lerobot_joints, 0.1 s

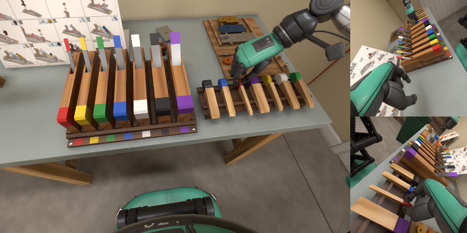R joints 53 70 -39 107 108 -79 -63, 451 -256 844, 1 -1 -100, 0 100 -1, 0, tips 15 37 124, 16 56 126, 7 44 68, -10 40 60, -21 40 54. L joints 60 81 -29 92 117 -91 -58, 469 397 970, 1 0 -100, -33 94 0, 18, tips 15 -24 125, 15 -70 126, 7 -43 74, -10 -40 66, -21 -39 60. Torso joints 171. Base. Camera 167 -11 1195, 47 -9 -88, -14 -99 3
{"right_j1.pos": 52.7, "right_j2.pos": 70.2, "right_j3.pos": -38.9, "right_j4.pos": 106.9, "right_j5.pos": 108.3, "right_j6.pos": -79.2, "right_j7.pos": -62.8, "right_grip.pos": 0, "right_thumb_x.pos": 14.9, "right_thumb_y.pos": 37.3, "right_thumb_z.pos": 124.0, "right_index_x.pos": 16.0, "right_index_y.pos": 55.8, "right_index_z.pos": 125.7, "right_middle_x.pos": 6.6, "right_middle_y.pos": 43.6, "right_middle_z.pos": 67.8, "right_ring_x.pos": -9.8, "right_ring_y.pos": 39.8, "right_ring_z.pos": 59.8, "right_little_x.pos": -21.3, "right_little_y.pos": 39.7, "right_little_z.pos": 54.2, "left_j1.pos": 60.3, "left_j2.pos": 80.8, "left_j3.pos": -28.8, "left_j4.pos": 91.7, "left_j5.pos": 116.9, "left_j6.pos": -90.5, "left_j7.pos": -58.1, "left_grip.pos": 19, "left_thumb_x.pos": 14.8, "left_thumb_y.pos": -23.7, "left_thumb_z.pos": 124.7, "left_index_x.pos": 15.4, "left_index_y.pos": -70.3, "left_index_z.pos": 126.1, "left_middle_x.pos": 6.6, "left_middle_y.pos": -43.2, "left_middle_z.pos": 73.5, "left_ring_x.pos": -9.6, "left_ring_y.pos": -40.5, "left_ring_z.pos": 66.3, "left_little_x.pos": -21.1, "left_little_y.pos": -38.9, "left_little_z.pos": 59.6, "t1.pos": 171.1, "forward.pos": 0.0, "left.pos": 0.0, "turn_left.pos": 0.0}

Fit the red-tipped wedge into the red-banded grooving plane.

{"right_j1.pos": 53.2, "right_j2.pos": 70.2, "right_j3.pos": -38.6, "right_j4.pos": 107.0, "right_j5.pos": 108.6, "right_j6.pos": -79.8, "right_j7.pos": -62.3, "right_grip.pos": 0, "right_thumb_x.pos": 16.8, "right_thumb_y.pos": 48.9, "right_thumb_z.pos": 119.9, "right_index_x.pos": 18.1, "right_index_y.pos": 43.0, "right_index_z.pos": 120.8, "right_middle_x.pos": 6.6, "right_middle_y.pos": 43.6, "right_middle_z.pos": 64.8, "right_ring_x.pos": -9.8, "right_ring_y.pos": 40.8, "right_ring_z.pos": 56.8, "right_little_x.pos": -21.3, "right_little_y.pos": 40.7, "right_little_z.pos": 52.3, "left_j1.pos": 60.3, "left_j2.pos": 80.8, "left_j3.pos": -28.8, "left_j4.pos": 91.7, "left_j5.pos": 116.9, "left_j6.pos": -90.5, "left_j7.pos": -58.1, "left_grip.pos": 19, "left_thumb_x.pos": 14.9, "left_thumb_y.pos": -23.4, "left_thumb_z.pos": 124.6, "left_index_x.pos": 15.4, "left_index_y.pos": -70.2, "left_index_z.pos": 126.1, "left_middle_x.pos": 6.6, "left_middle_y.pos": -43.9, "left_middle_z.pos": 73.4, "left_ring_x.pos": -9.6, "left_ring_y.pos": -40.6, "left_ring_z.pos": 66.5, "left_little_x.pos": -20.9, "left_little_y.pos": -38.8, "left_little_z.pos": 59.5, "t1.pos": 171.1, "forward.pos": 0.0, "left.pos": 0.0, "turn_left.pos": 0.0}
